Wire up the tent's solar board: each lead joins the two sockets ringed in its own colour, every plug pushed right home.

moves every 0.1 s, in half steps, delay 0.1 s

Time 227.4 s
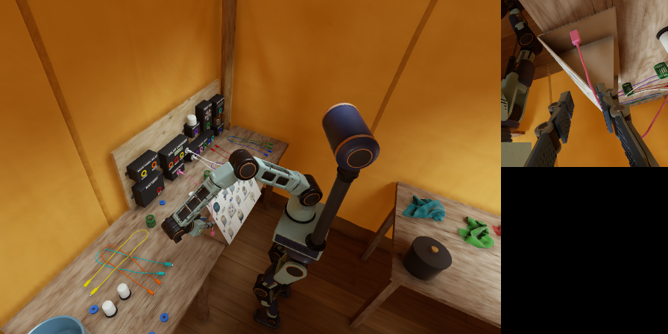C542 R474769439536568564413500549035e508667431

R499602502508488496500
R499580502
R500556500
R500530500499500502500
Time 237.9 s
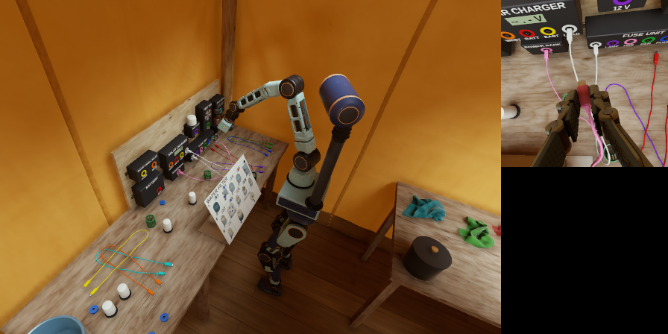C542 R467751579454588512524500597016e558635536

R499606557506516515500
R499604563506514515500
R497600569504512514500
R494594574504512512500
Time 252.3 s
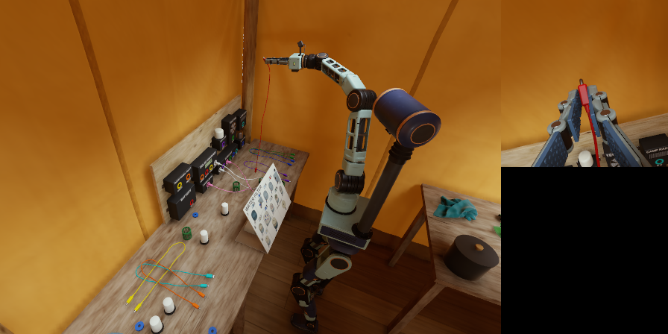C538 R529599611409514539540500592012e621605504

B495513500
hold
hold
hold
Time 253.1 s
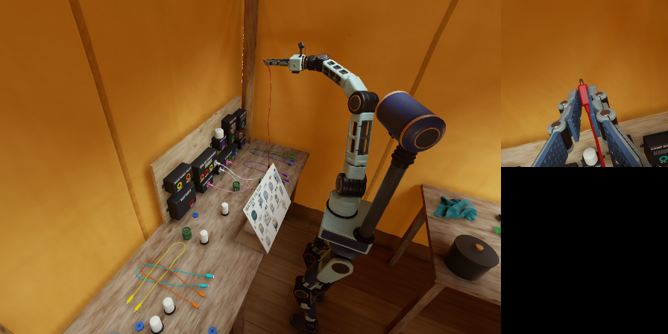C538 R529599607409514539540500592012e621605498

R498526493498500495500
R495554483495500490500
R493580474494500487500
R489598466492500482500
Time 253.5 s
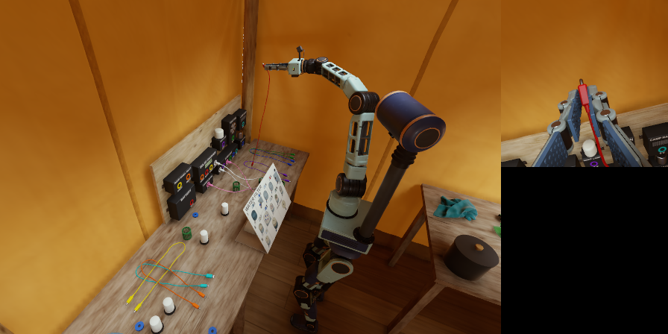C538 R528607605410519539540500592012e621604496

R485608465491500479500
R480612461489500477500
R474612461491500478500
R467612458491498479500
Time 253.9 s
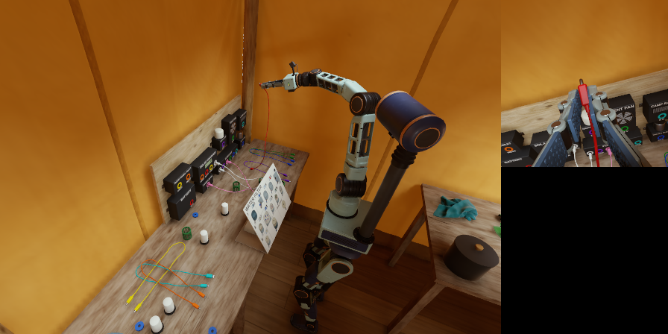C538 R525631597414534538540500592012e619603490

R462608458491498479500
R458608457491500479500
R455604456491500479500
R451604454491500479500
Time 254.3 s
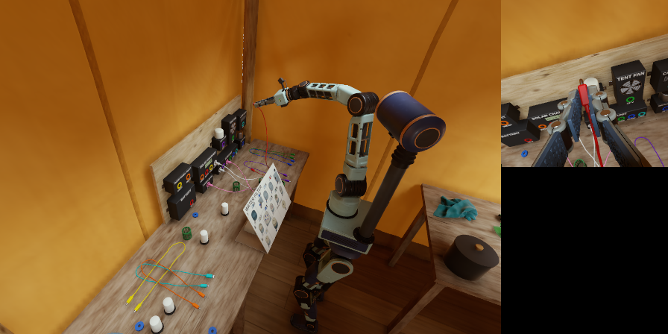C538 R516655587420549534539500592012e617603490

R450602456492500480500
R450600456492500480500
R451600454492500482500
R450600456492500482500
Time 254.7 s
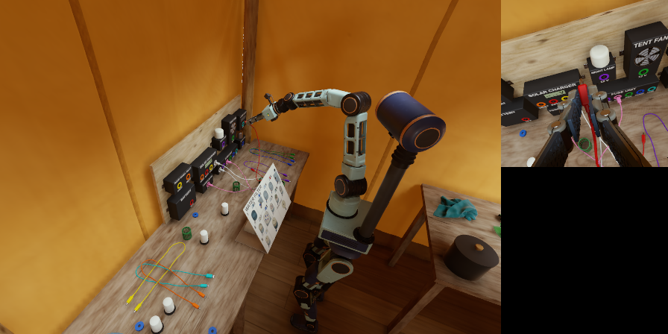C538 R505677578428562531539500592012e611604493

R450600456492500482500
R450602456492500480500
R451602454492500480500
R448600455492500482500
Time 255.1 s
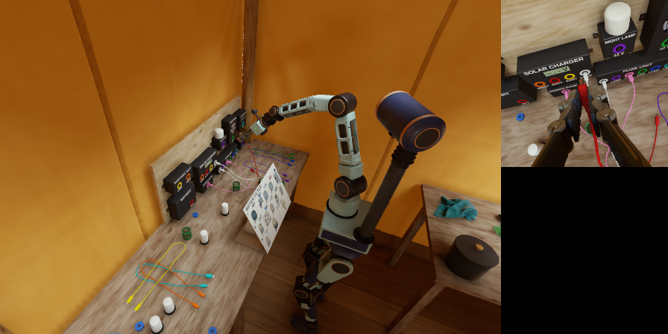C538 R494700568438573527539500592012e600608498

R450600456492500482500
R450600456492502482500
R451600454496502488500
R448598455500500496500
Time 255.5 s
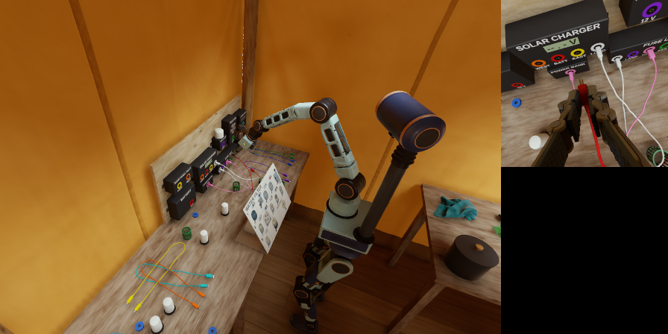C538 R483722558448583522540500592012e582616500

R448598457
R443596464
R436584478
R432566494
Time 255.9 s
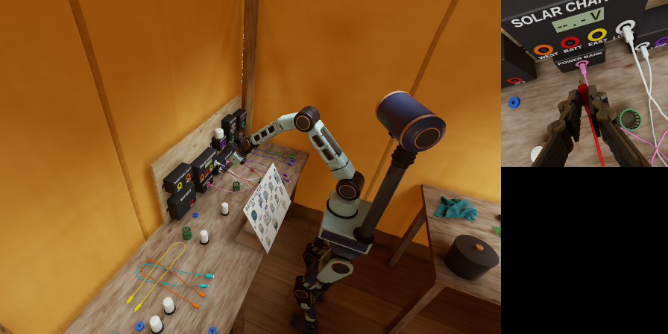C538 R471743549449583522539500592012e567627501

R439544509
R452522514
R474506512
hold
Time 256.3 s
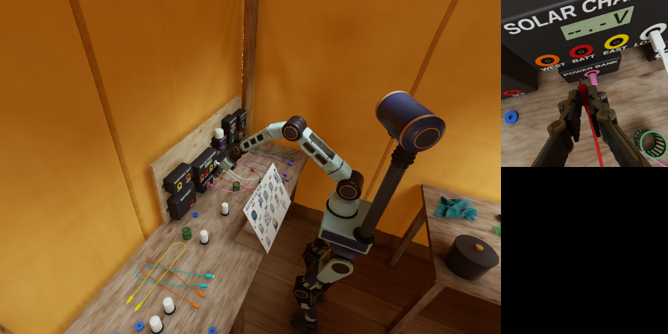C538 R459752551449583522540500592012e556640501

hold
hold
hold
R490500509
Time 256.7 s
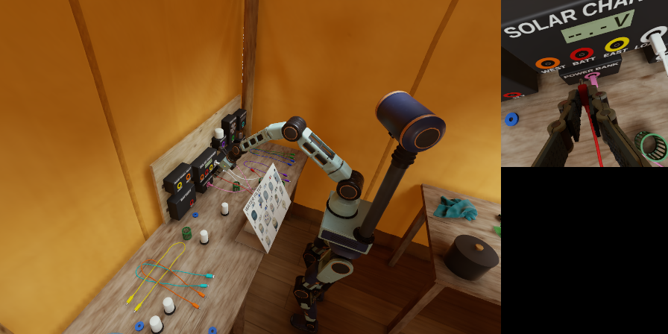C538 R459751551449583522539500592012e555640502

R482500519
R479502522
R479500522499500502500
R481500516
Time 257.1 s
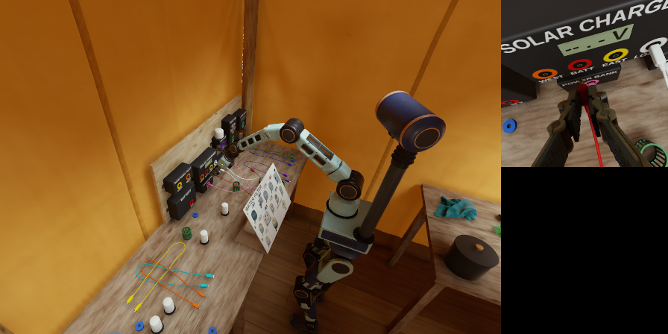C538 R455752555449583522539500592012e554643503

R483500511
R485500505502500501500
R485498505
R487500506
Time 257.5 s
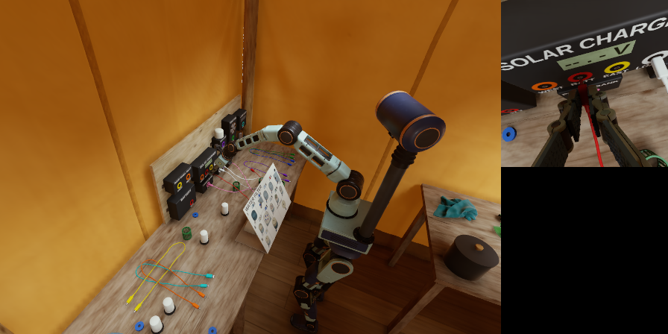C538 R451751557448583522539500592012e552647504

R489500507
R486498508
R482498508
R479500509
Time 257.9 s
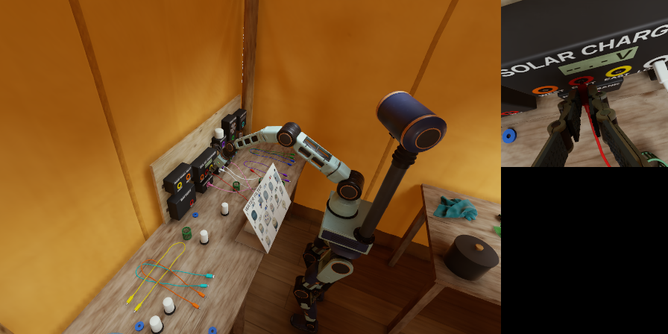C538 R450751557449583521539500592012e551649504

R477500511
R477500511
hold
hold
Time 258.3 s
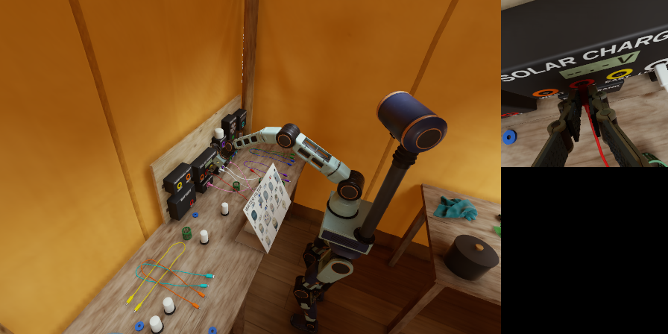C538 R449751558450584521539500592012e550651504

hold
R492500504
R499500502500500504523
R500500500501500503500
hold
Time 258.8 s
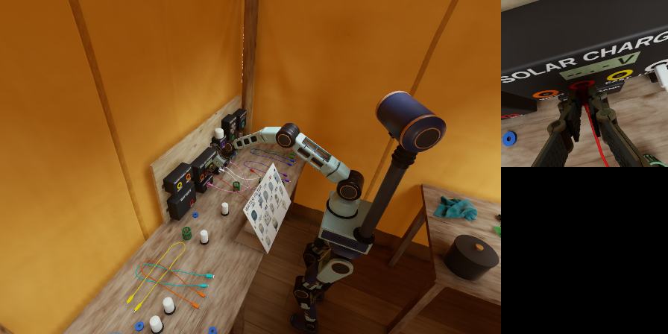C538 R449751558449583522539500592013e550650504

hold
hold
hold
R503496499
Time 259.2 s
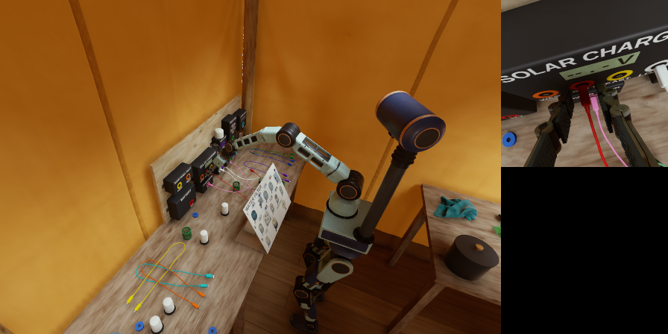C538 R449751558449583522539500592035e550650504

R514480497
R532466495
R565466490500502500500
R597478487500504500500
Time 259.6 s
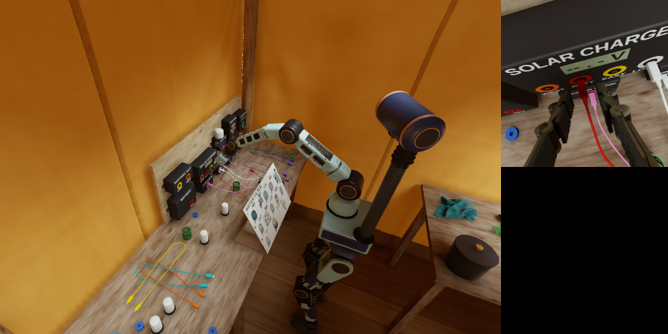C538 R454747557448583522540500592035e553645503

R610494498500506500500
R612510516498508499500
R603526540497512497500
R592536564499514497500
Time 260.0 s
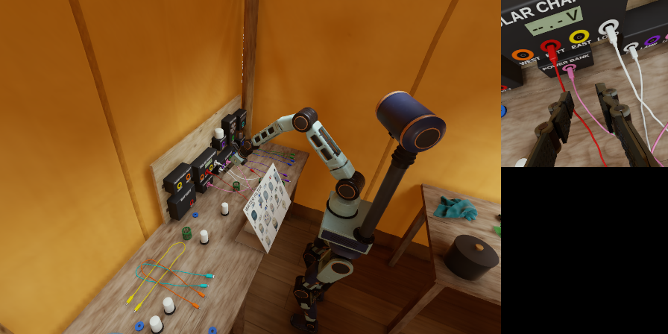C538 R477746559449582525545500589035e566631506

R576542577498514499500
R569548585498516499500
R563548589499516497500
R561548589499516497500
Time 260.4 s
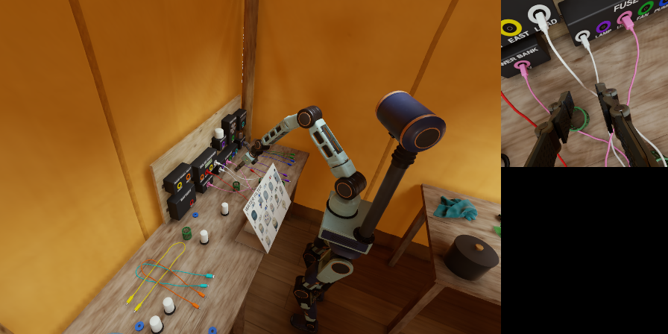C538 R494756576453583530555501584035e574633517

R563548589500516500500
R563550589500514500500
R560548586500512500500
R558550585501512498500
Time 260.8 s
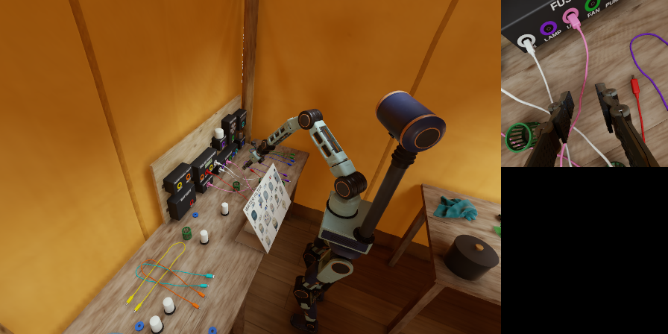C538 R507767596457584534563501577035e579642530

R553554577500510500500
R545556563500508500500
R530552539
R513546517
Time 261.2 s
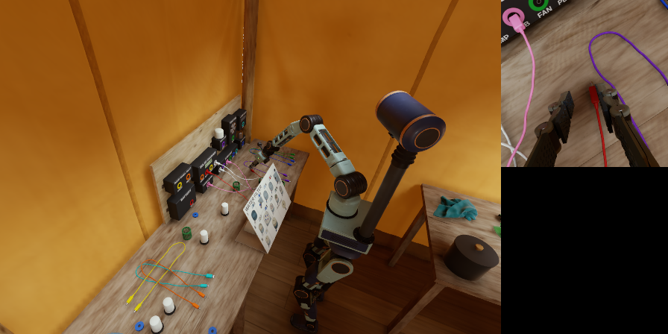C538 R517778611460584537568501573035e584654540

R502528505
hold
hold
hold
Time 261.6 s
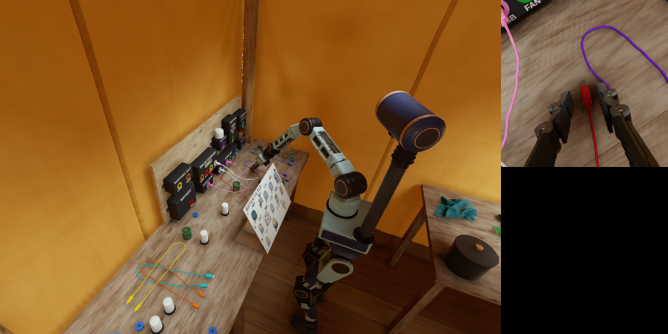C538 R518783612460584537568501573035e585659543

R500500500500502500486
R500504500
R497506501502504501500
R497508503503506499500
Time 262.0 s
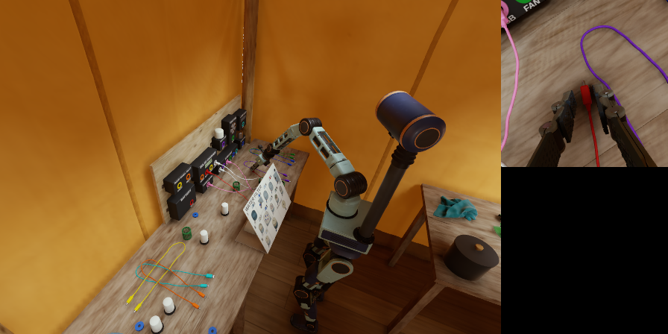C538 R518784612460584538569500572022e585659543

R495508502
R497510501500502500500
R500512500
R500512500
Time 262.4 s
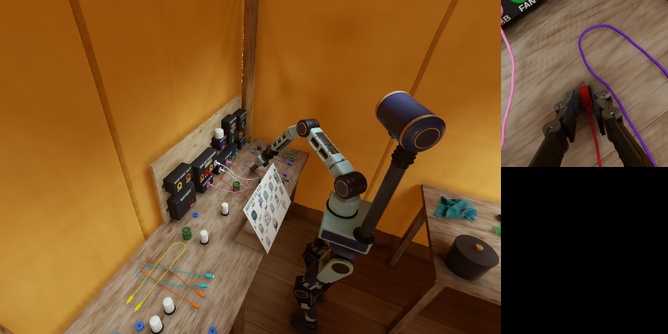C538 R518786613462584539571500570021e582660542

R500512500
R500510500
R500510500
R500512500
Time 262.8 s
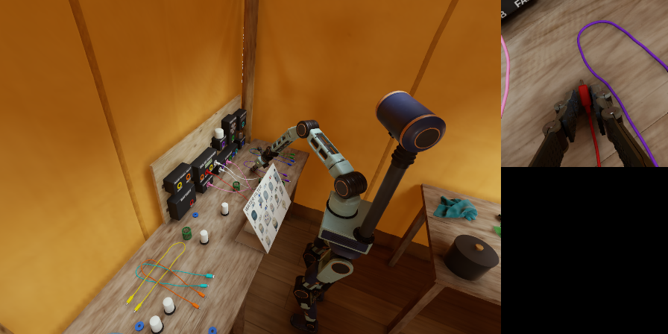C538 R517788613462584539571500570021e582662543

R500512500
R500500500
hold
hold
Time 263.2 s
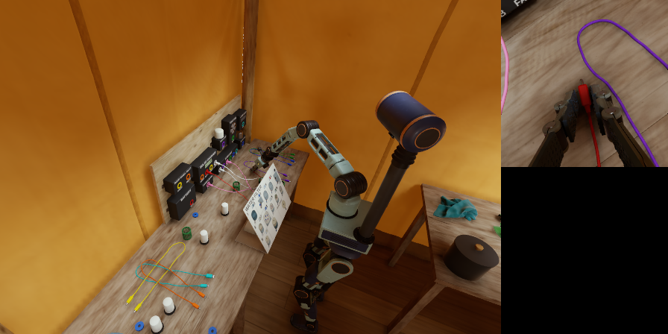C538 R517788613462584539571500570021e582663543

hold
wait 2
R500500500500500500479
hold
hold
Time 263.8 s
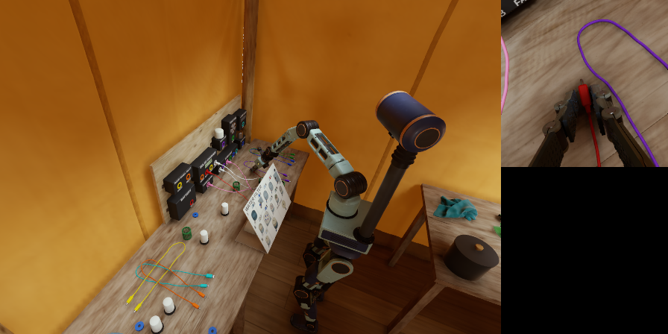C538 R517788613462584539571500570020e582663543

hold
hold
hold
hold
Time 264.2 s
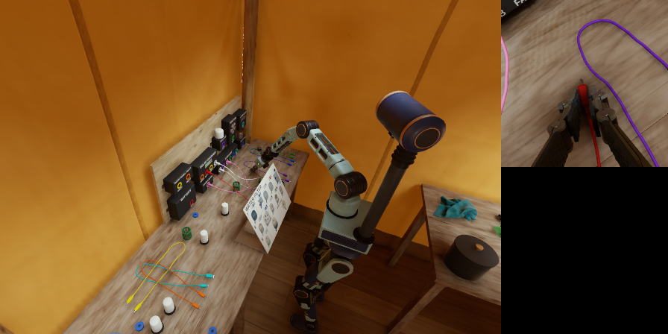C538 R517788613462584539571500570012e582663543

hold
R500476500
R503450497
R516424485
R531410469500498500500
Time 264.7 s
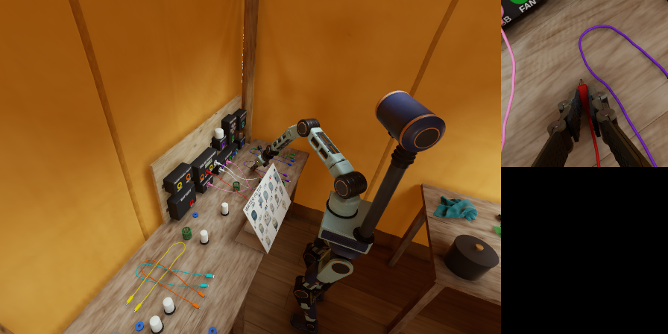C538 R518783613462584539571500570012e582659542

R548410452
R561418437498496499500
R566420431498496499500
R564420430498496499500
